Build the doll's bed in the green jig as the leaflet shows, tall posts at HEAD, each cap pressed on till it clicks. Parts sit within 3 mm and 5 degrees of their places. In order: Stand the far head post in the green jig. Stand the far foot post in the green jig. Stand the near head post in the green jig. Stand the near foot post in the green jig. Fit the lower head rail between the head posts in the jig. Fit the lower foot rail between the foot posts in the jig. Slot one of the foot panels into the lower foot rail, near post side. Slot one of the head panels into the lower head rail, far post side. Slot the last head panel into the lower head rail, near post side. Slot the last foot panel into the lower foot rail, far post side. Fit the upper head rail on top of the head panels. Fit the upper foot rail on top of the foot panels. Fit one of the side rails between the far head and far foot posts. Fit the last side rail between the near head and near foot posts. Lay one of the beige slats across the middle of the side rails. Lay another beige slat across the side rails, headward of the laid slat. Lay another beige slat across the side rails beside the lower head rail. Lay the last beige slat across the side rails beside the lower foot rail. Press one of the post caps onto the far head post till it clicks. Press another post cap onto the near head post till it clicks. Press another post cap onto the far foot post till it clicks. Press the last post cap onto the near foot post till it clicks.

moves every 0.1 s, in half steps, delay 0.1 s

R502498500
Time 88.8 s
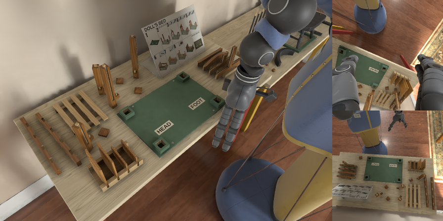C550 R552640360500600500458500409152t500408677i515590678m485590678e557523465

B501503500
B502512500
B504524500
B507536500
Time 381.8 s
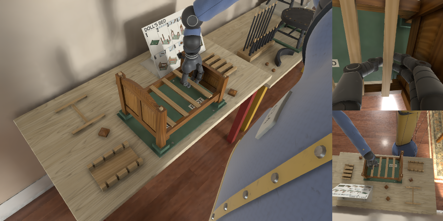C550 R536703470510599508572487569020t500479676i515521678m485521678e608543464

R502506498
R499506496
R501506496
R502494498
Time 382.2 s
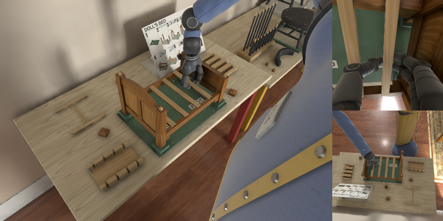C550 R536705470510599509572487569020t500479676i515521678m485521678e606544464

hold
hold
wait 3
Rt500517493i500486495m500485495
Rt500507498i500495499m500494499
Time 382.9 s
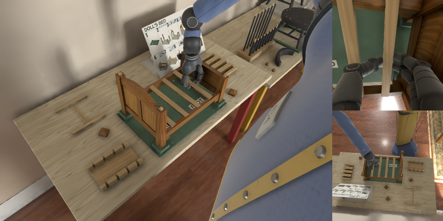C550 R536705470510599508572487569021t500478676i515521678m485521678e607544464

Rt500499500i500501500m500501500
Rt500498500i500502500m500502500
Rt500497500i500503500m500503500
Rt500497500i500504500m500504500
Rt500496500i500504500m500504500
hold
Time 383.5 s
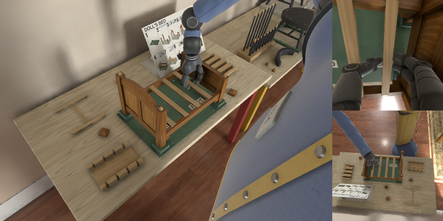C550 R536705470510599508572487569026t500475676i515524678m485524678e607544464

Rt500497500
hold
R499494496m500501500
R499480496
R502460498
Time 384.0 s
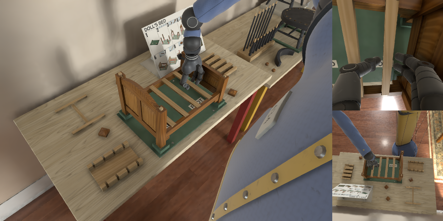C550 R536705470510599508572487569034t500470676i515528678m485528678e607544464

R502438498
R501420496
R501416496
R501424496500500500500
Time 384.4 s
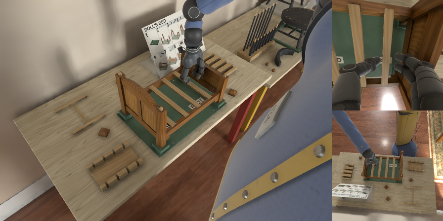C550 R536695470509599509572487569035t500470676i515528678m485528678e615541462

R500438498
R500452498
R500472498
hold
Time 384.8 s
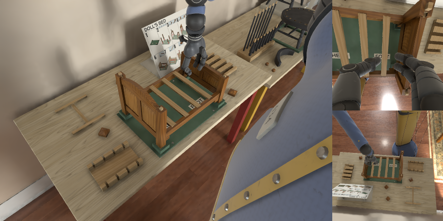C550 R536679470509599509572488569035t500470676i515528678m485528678e622540460

hold
hold
Ri500501500
Rt500493503i500508502m500507502
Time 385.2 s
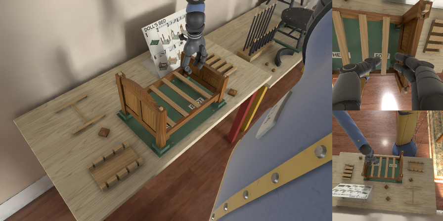C550 R536678470509599509572487569035t500470676i515528678m485528678e622539460

Rt500475506i500524505m500527505
Rt500453504i500544504m500541504
Rt500449497i500546499m500551497
Rt500464494i500538495m500537495
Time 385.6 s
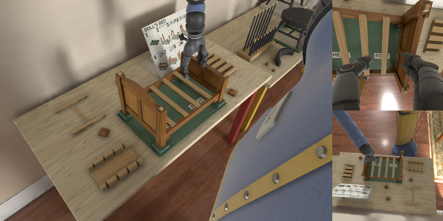C550 R536678470509599509572487569104t500434683i515561684m485561684e622539460

Rm500521495
Rt500493498i500510497
hold
R499496496t500503499i500498499m500498499
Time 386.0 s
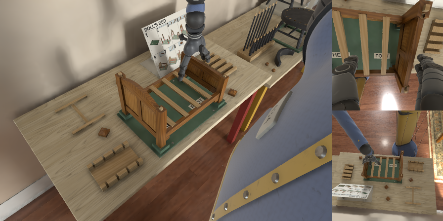C550 R536678470509599509572487569152t500408677i515590679m485590679e622539460

R493490495500502500500t500512500i500489500m500489500
R485482492500504500500t500511500i500489500m500489500
R470484488500508500500t500510499i500489499m500489499
R458490485500510500500t500508499i500490499m500490499
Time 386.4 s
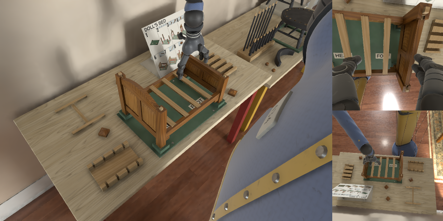C550 R533677469509599508573487567137t500419677i515579679m485579679e621539460

R446498485498512502500t500507500i500489500m500489500
R437504484498514502500t500506500i500488500m500488500
R433508485498516502500t500506500i500488500m500488500
R432510489500518502500t500507500i500488500m500488500
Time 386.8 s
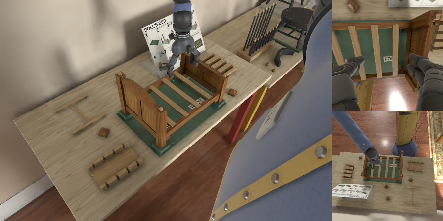C550 R523677467509599507579489561117t500427677i515567678m485567678e610540464

R431512499500520502500t500508500i500488500m500488500
R430512503498520502500t500509500i500488500m500488500
R431512509499522504500t500509500i500488495m500488495
R431510513499522504500t500509500i500488490m500488490
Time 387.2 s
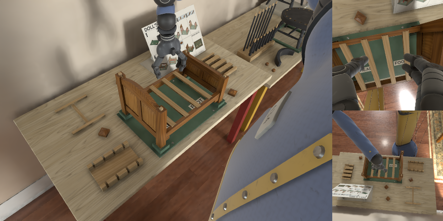C550 R505681467509600504588490547089t500438677i515550678m485550678e594541467

R434510517501522504500t500509500i500487484m500487484
R434510519501522504500t500509500i500495493m500496493
R434510521501522504500t500511493i500497493m500497493e436506504
R434510523501522504500t500512488
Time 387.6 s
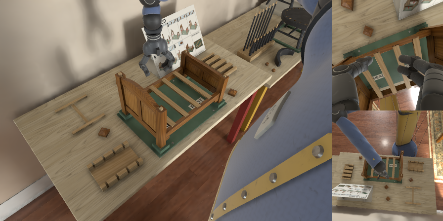C550 R490684471507600502595493531064t500450676i515536664m485537664e581544468

R435514525501522504500t500511484
R441520524501522504500t500509494i500497498m500497498
R442528522501522504500t500499501i500500499m500500499
R446534519501520504500t500500498
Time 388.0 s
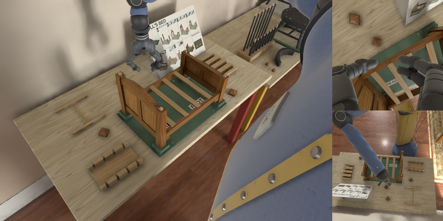C550 R476689476505600500599495515047t500464663i515534660m485534660e567546469

R458546516501516504500t500503498i500498500m500498500
R467554512503514504500t500499499i500501500m500501500
R477562507503512504500t500500498
R482562504502508502500
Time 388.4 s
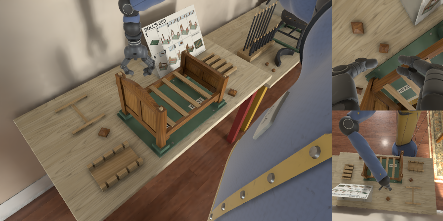C550 R467700480503600500600497502048t500463662i515534660m485534660e556553467

R488562502500506502500e460536487
R492558501500506502500t500500499
R498552500502504502500
R500542498
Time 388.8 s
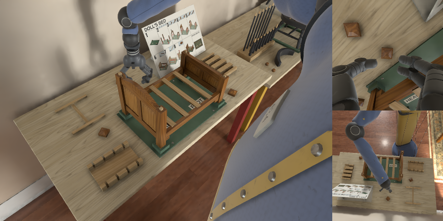C550 R464713481503600499600497498049t500464660i515535660m485535660e548560465

R502532498
R502522498
R501516496500502502500
R502510498
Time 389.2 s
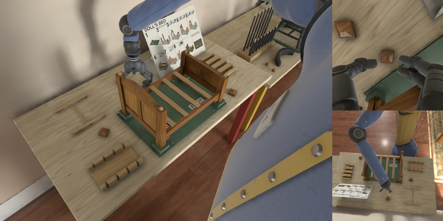C550 R464721481503600500600497497049t500464659i515535660m485535660e545565463

R502506498
R499502496
R499500496
hold
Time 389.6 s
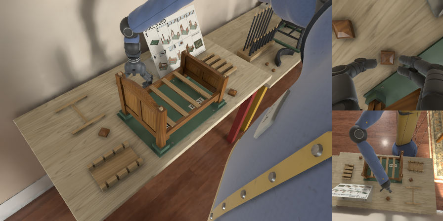C550 R464724481502600499600498496049t500464659i515535660m485535660e545566463

hold
R502496498
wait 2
R502516498
R502536500
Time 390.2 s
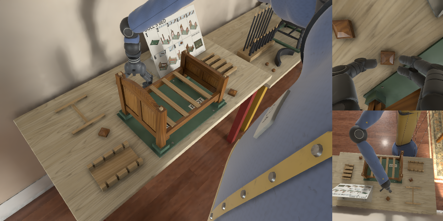C550 R464724481502600500600498496049t500464659i515535660m485535660e545566463

R502540498
R500530500
R502514498
hold
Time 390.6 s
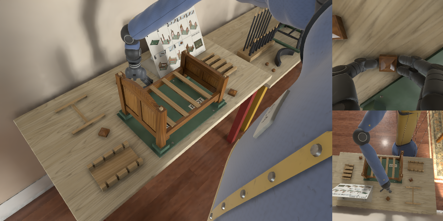C550 R464733481502600499600498496048t500464659i515535660m485535660e542571461

hold
R502498498t500504500i500495500m500495500
Rt500505500
Ri500495500m500495500
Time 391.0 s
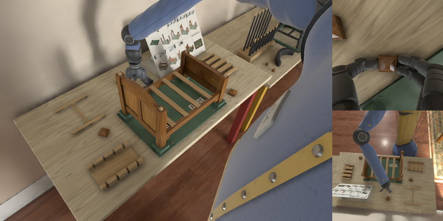C550 R464733481502600499600498496045t500466659i515533660m485533660e542572461

Rt500506500i500495500m500495500
Rt500501500i500495500m500499500
Rt500505498i500497499m500497499
Rt500510496i500493497m500492497
Rt500515493i500489495m500488495
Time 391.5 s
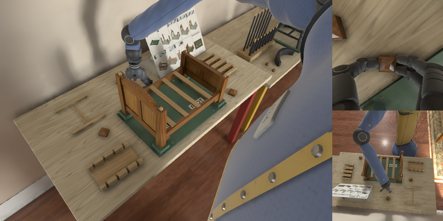C550 R464733481502600499600498496038t500468659i515529660m485530660e542572461

R500494498t500514494
R500476498t500514494i500488495m500488495
R499454496500498500500
R501428496
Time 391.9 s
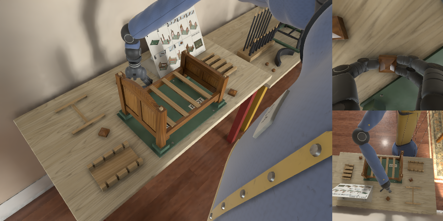C550 R464730481502600500600498496036t500470658i515529660m485529659e542571461

R503408496500498500500m500488496e522450517
R502394498500496500500
R501392496500494498500
R499392494500494498500
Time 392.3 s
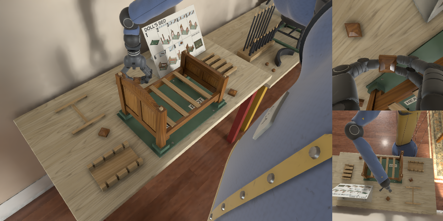C550 R464710481501600500600499499036t500470658i515529660m485529660e550560465

R499392492500494498500
R499390490498492498500
R498390486498490498500e517454506
R498392482500488498500e515452504
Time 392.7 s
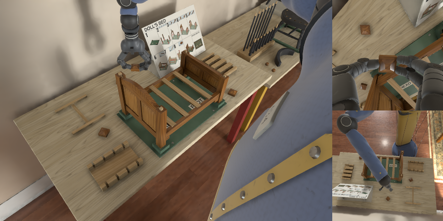C550 R464687480501600500600499505036t500470658i515529660m485529660e557549468

R495394478500486498500
R496400470500482498500
R493406463498476498500
R488422451498472498500
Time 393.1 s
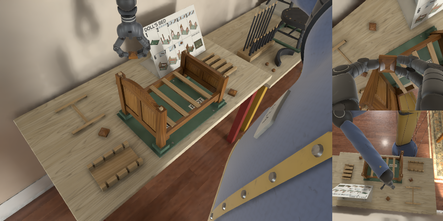C550 R463665475501600501599499517036t500470658i515529660m485529660e562539469

R484440442500468498500
R483458430500464498500
R482468422500464498500e476486501
R479484416500466498500e468490500
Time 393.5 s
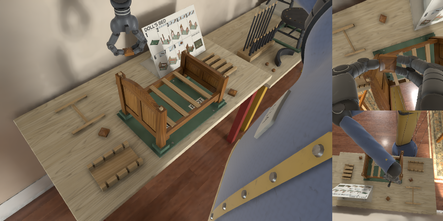C550 R460654462502600501591498541036t500470658i515529660m485529660e562535469

R478498412498468500500e463498495
R482510422498472500500
R483512436500478500500
R489514451500482500500
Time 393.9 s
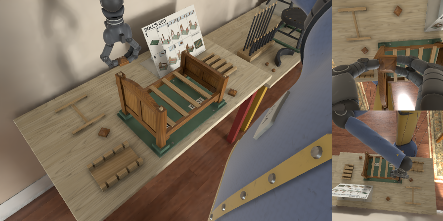C550 R456654445501600502580498560036t500470658i515529660m485529660e555533468

R493512463498486500500
R497510474498492500500
R498508484498494500500
R499506492
